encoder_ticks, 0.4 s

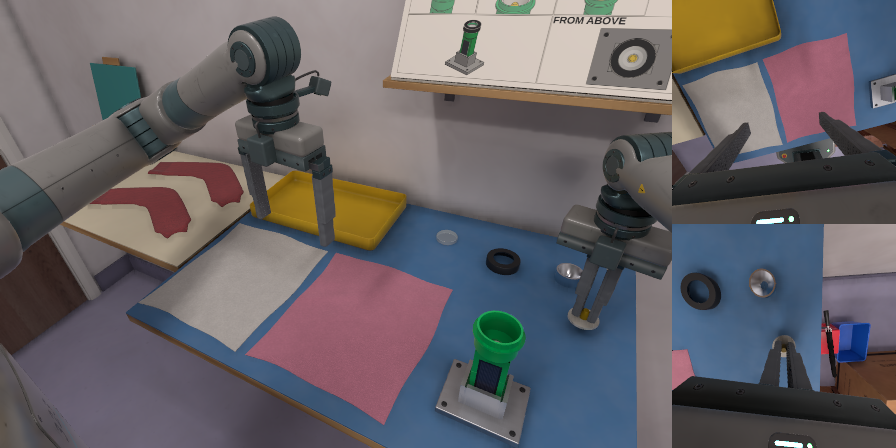R joints 87 39 -88 76 -92 89 -138, 717 -292 43, 1 0 -100, -7 -100 0, 11. L joints 85 27 -62 115 97 -116 88, 508 121 186, 0 0 -100, 0 -100 0, 128. Torso joints 582. Base. Camera 143 -286 560, 62 53 -58, 61 -79 -8
3041,2488,1049,2916,1000,3062,473,11,3017,2360,1343,3361,3155,732,3055,128,582,0,0,2048

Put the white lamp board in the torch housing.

3121,2537,1085,3070,1064,3159,583,0,3017,2360,1343,3360,3155,732,3054,128,582,0,0,2048
